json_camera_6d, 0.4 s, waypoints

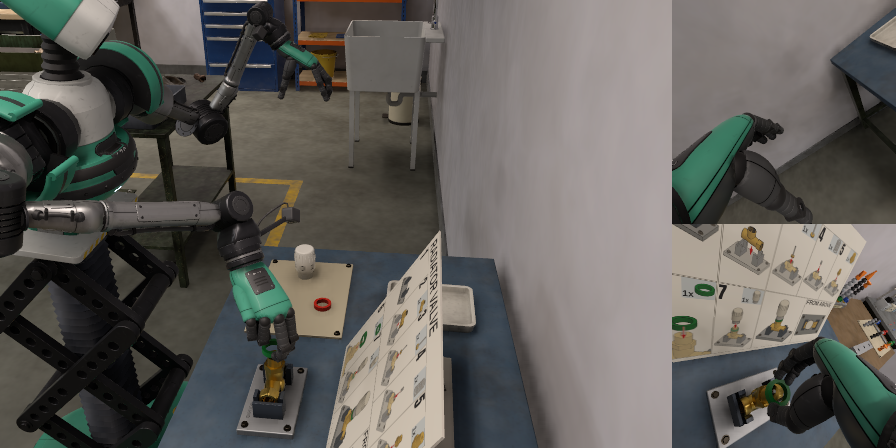R -96 190 921, -2 87 48, 58 41 -71, 29, tips 14 21 124, 23 64 125, 6 65 125, -10 43 55, -22 42 51. L -82 -330 1494, 0 88 48, -99 -5 10, 96, tips 15 12 123, 21 -106 124, 4 -106 125, -13 -107 122, -28 -104 102. Base. Camera 726, 0 -88 -48
{"right": {"position": [-0.096, 0.190, 0.921], "rotation": [0.817, -0.265, 0.512, 0.576, 0.406, -0.710], "gripper": 0.029, "thumb": [0.014, 0.021, 0.124], "index": [0.023, 0.064, 0.125], "middle": [0.006, 0.065, 0.125], "ring": [-0.010, 0.043, 0.055], "little": [-0.022, 0.042, 0.051]}, "left": {"position": [-0.082, -0.330, 1.494], "rotation": [-0.111, 0.477, -0.872, -0.994, -0.051, 0.099], "gripper": 0.096, "thumb": [0.015, 0.012, 0.123], "index": [0.021, -0.106, 0.124], "middle": [0.004, -0.106, 0.125], "ring": [-0.013, -0.107, 0.122], "little": [-0.028, -0.104, 0.102]}, "base": [0.000, 0.000, 0.000]}

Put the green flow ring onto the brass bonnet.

{"right": {"position": [-0.093, 0.199, 0.925], "rotation": [0.816, -0.230, 0.531, 0.574, 0.431, -0.696], "gripper": 0.014, "thumb": [0.016, 0.035, 0.122], "index": [0.022, 0.057, 0.123], "middle": [0.005, 0.058, 0.122], "ring": [-0.010, 0.043, 0.055], "little": [-0.022, 0.042, 0.051]}, "left": {"position": [-0.082, -0.329, 1.494], "rotation": [-0.112, 0.477, -0.872, -0.994, -0.051, 0.099], "gripper": 0.096, "thumb": [0.015, 0.012, 0.123], "index": [0.021, -0.106, 0.124], "middle": [0.004, -0.106, 0.125], "ring": [-0.013, -0.107, 0.122], "little": [-0.028, -0.104, 0.102]}, "base": [0.000, 0.000, 0.000]}
